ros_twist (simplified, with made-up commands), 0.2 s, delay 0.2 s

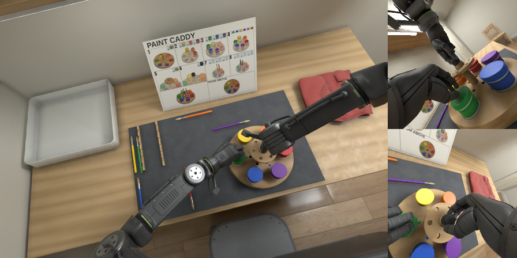R 408 -70 135, -19 18 -96, 69 -67 -26, 20, tips 11 22 104, 19 55 105, 4 55 105, -8 36 47, -18 35 43. L 415 18 85, 21 -53 -82, -31 76 -57, 3, tips 13 -33 104, 20 -48 105, 5 -48 105, -8 -34 55, -18 -33 50. Base. Camera 195 154 894, 40 0 -91, -22 -97 -9

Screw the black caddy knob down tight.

right_twist: {linear: {x: 0.000, y: -0.004, z: 0.000}, angular: {x: 0.00, y: -0.01, z: 0.05}}
right_gripper: {position: 0.022}
right_thumb: {thumb_x: -0.021, thumb_y: -0.091, thumb_z: 0.025}
right_index: {index_x: 0.002, index_y: 0.051, index_z: 0.015}
right_middle: {middle_x: -0.002, middle_y: 0.045, middle_z: 0.015}
right_ring: {ring_x: 0.000, ring_y: 0.000, ring_z: 0.000}
right_little: {little_x: 0.000, little_y: 0.000, little_z: 0.000}
left_twist: {linear: {x: 0.000, y: 0.000, z: 0.000}, angular: {x: 0.00, y: 0.00, z: 0.00}}
left_gripper: {position: 0.026}
left_thumb: {thumb_x: 0.000, thumb_y: 0.000, thumb_z: 0.000}
left_index: {index_x: 0.000, index_y: 0.000, index_z: 0.000}
left_middle: {middle_x: 0.000, middle_y: 0.000, middle_z: 0.000}
left_ring: {ring_x: 0.000, ring_y: 0.000, ring_z: 0.000}
left_little: {little_x: 0.000, little_y: 0.000, little_z: 0.000}
cmd_vel: {linear: {x: 0.000, y: 0.000}, angular: {z: 0.00}}
